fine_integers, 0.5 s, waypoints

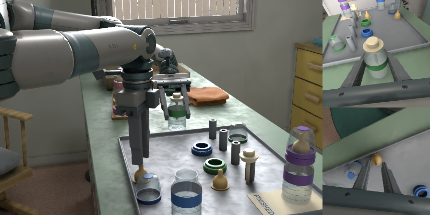R 424 -454 69, 0 0 -100, 57 82 0, 30. L 609 -164 51, -13 -86 -50, -99 15 0, 57. Base. Camera 259 -1221 442, 26 91 -31, 96 -28 -2
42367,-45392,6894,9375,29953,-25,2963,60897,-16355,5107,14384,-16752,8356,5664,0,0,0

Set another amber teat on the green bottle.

42376,-45424,4723,9392,29947,-36,2963,60875,-16379,5131,14369,-16759,8381,5038,-2,3,-4
